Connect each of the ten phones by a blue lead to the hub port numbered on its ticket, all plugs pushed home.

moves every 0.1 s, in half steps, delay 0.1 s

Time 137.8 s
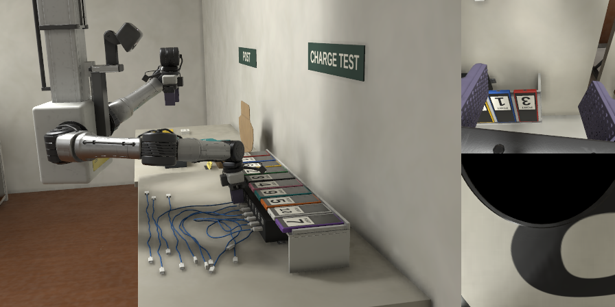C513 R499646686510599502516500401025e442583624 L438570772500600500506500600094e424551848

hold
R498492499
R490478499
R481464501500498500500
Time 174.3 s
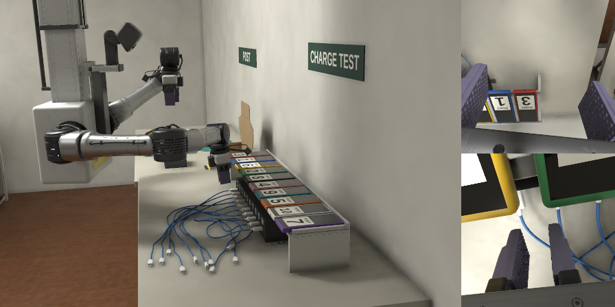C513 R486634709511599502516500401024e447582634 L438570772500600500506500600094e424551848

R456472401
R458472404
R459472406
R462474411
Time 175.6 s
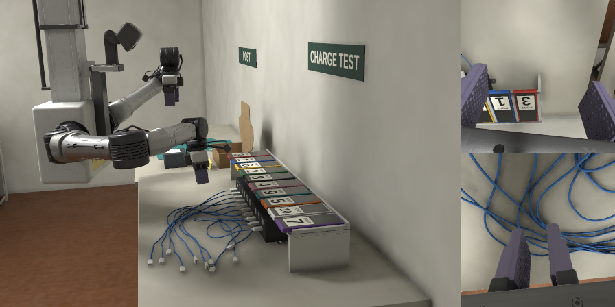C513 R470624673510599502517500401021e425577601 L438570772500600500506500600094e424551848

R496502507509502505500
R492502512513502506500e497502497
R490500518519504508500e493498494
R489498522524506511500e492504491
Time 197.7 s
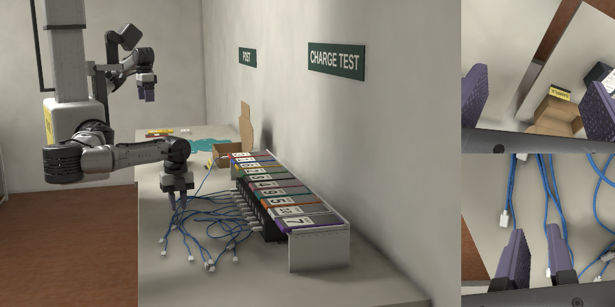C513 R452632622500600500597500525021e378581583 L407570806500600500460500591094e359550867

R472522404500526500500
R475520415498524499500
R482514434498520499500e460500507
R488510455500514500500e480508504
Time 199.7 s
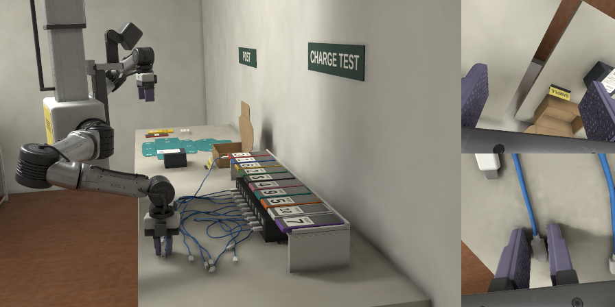C513 R445654598500600500600500500021e368583584 L407570806500600500460500591094e359551867

R500498500498500499479
R500500500
R500500500500500500500
hold
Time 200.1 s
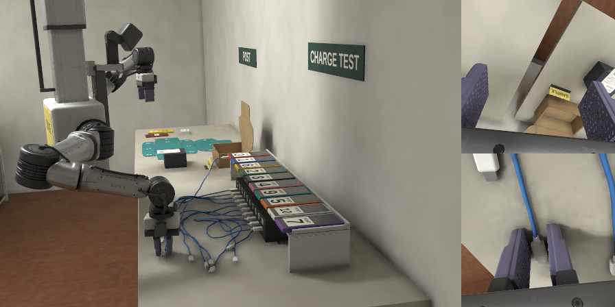C513 R445653598500600500600500500021e368583584 L407570806500600500460500591094e359551867

hold
hold
hold
hold
R500486500
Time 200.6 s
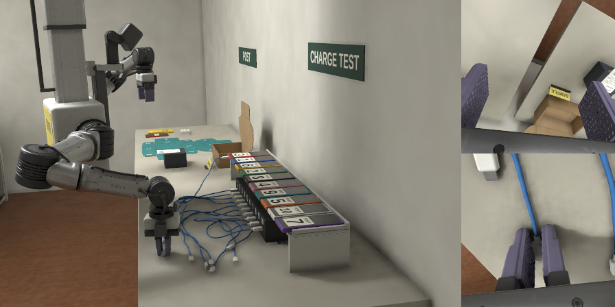C513 R445653598500600500600500500012e368583584 L407570806500600500460500591094e359551867

R499470504
R504456520500492500500
R516448538500482500500
R528444559500472500500e531498495
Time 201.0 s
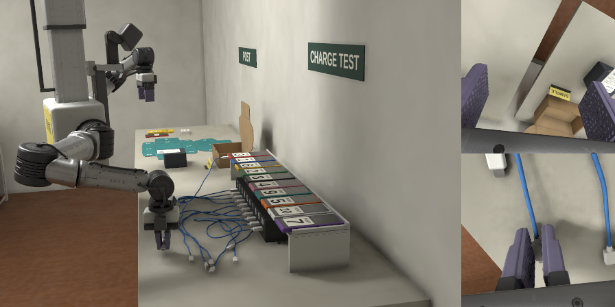C513 R445646601500600500600500504012e368581584 L407570806500600500460500591094e359551867

R536442575500466500500e554504493
R538444584499462502500e565504492 Le502500501
R538450589500462500500
R533458591502462501500
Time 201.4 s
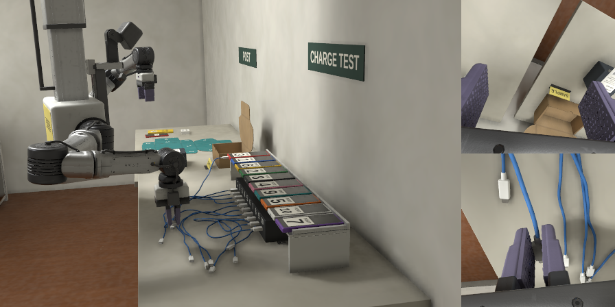C513 R453634617500600499595500530012e382581582 L407570806500600500460500591094e360551867

R528464594502462501500
R525474597500462500500
R522482601500464500500
R519488604502464501500
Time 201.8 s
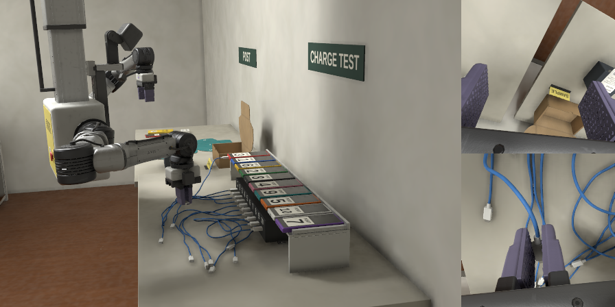C513 R459626638500600499583500555012e401582584 L407570806500600500460500591094e360551867

R516492607502462501500
R516494609500462500500
R516494607500462500500
R516494607500462500500
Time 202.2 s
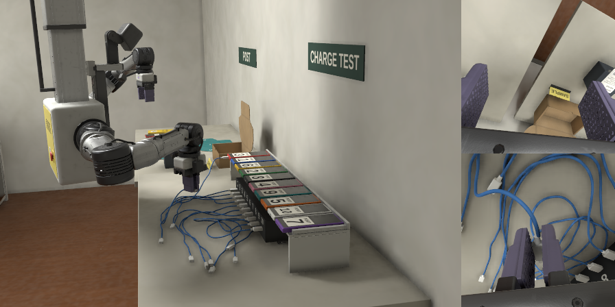C513 R463625661500600499564500577012e426585592 L407570806500600500460500591094e360551867

R514494606500462500500
R516494609502462501500e609508576
R516492607502464501500e600502584
R518492608500464500500e594504591
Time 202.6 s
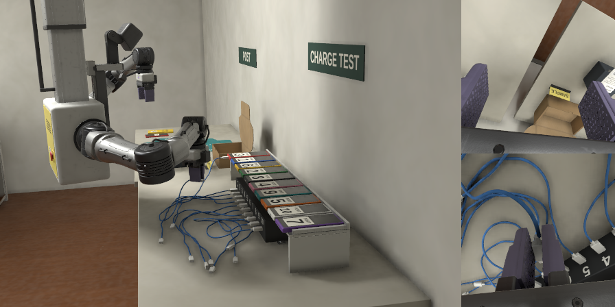C513 R466623685500600500540500592012e450587608 L407570806500600500460500591094e360551867

R519496606500462500500e585506598
R523498605500462500500e574504595
R526500602501464498500e563504598
R532502601502464499500e554504600
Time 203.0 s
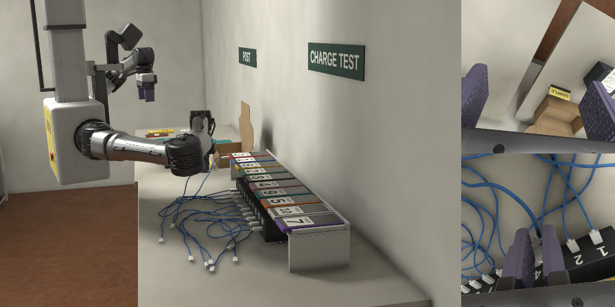C513 R471622708500600499513501599012e467588630 L407570806500600500460500591094e360551867

R537506599502464501500
R538508589500468500500
R534506575501474498500
R526506554
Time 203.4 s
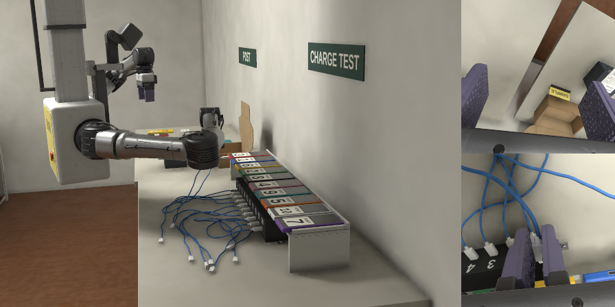C513 R478624728500600499487501599012e475590650 L407570806500600500460500591094e360551867

R517506532500496500500
R510504515
hold
hold
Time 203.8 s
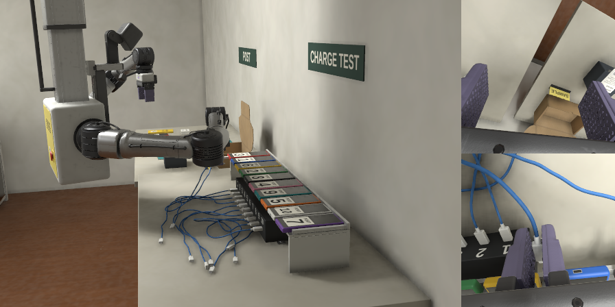C513 R482624735500600499483501599012e476590654 L407570806500600500460500591094e360551867

hold
hold
R503502511
R508504528
R513508541
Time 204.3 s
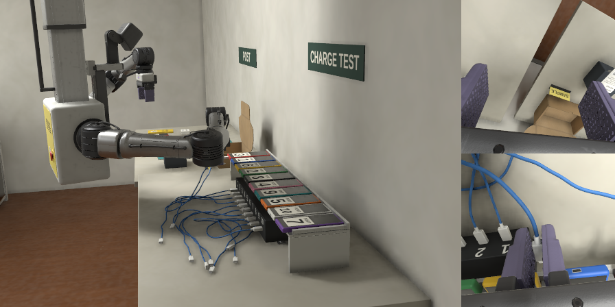C513 R482625736500600499483501599012e477590657 L407570806500600500460500591094e360551867

R517510549
R522508538502500499500
R525502520
R523500507
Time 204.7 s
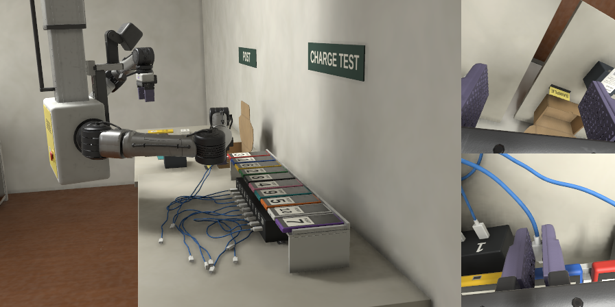C513 R486627745500600500484500599012e478591664 L407570806500600500460500591094e360551867

R520500504
R518500503
R520500504
R526500504
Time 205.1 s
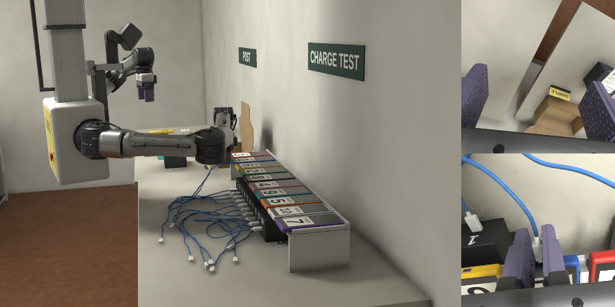C513 R489626746500600500483500599012e478591666 L406570806500600500460500591094e359551867

R530502505
R526502504
R522502502
R512502502
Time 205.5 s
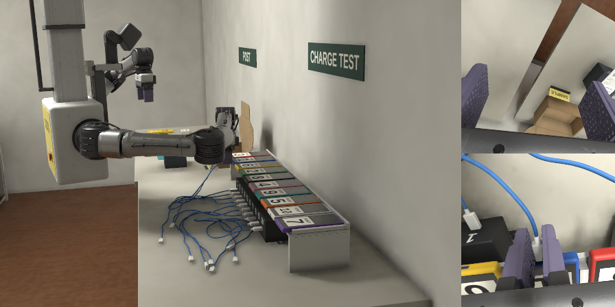C513 R490626746499600500483500599012e478591666 L406570806500600500460500591094e359551867

R504502499e500494494
R502500501e500492494
Re500500500
R502500499
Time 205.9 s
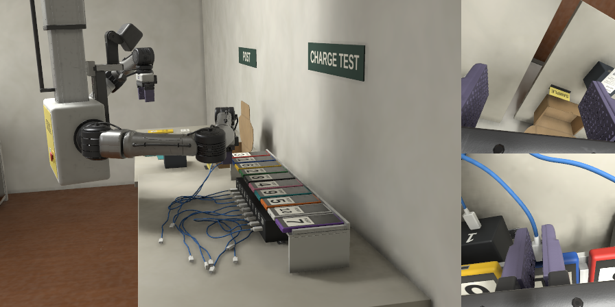C513 R490626746500600500483500599012e478590666 L407570806500600500460500591094e360551867

hold
R502500499500502500510
R502500501500502500505
hold
hold
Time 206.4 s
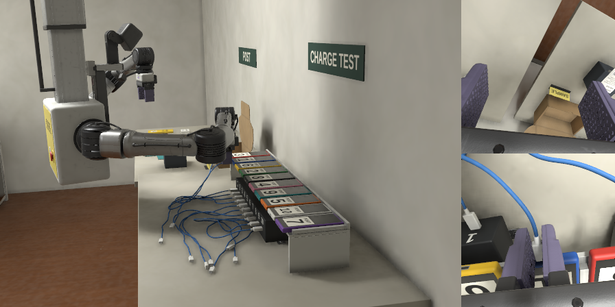C513 R490626746500600500484500599012e478591666 L407570806500600500460500591094e360551867

hold
hold
R499498498
R494488498
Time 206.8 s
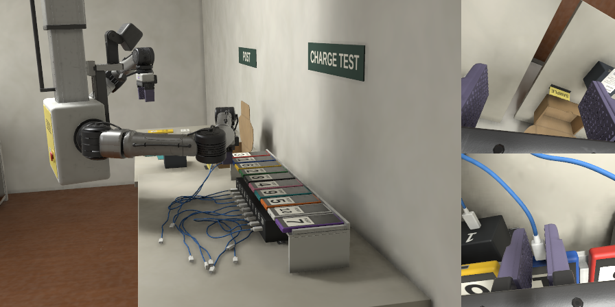C513 R490626746500600500484500599017e478591665 L407570806500600500460500591094e360551867

R491474495
R486464477
R483464453
R483482424
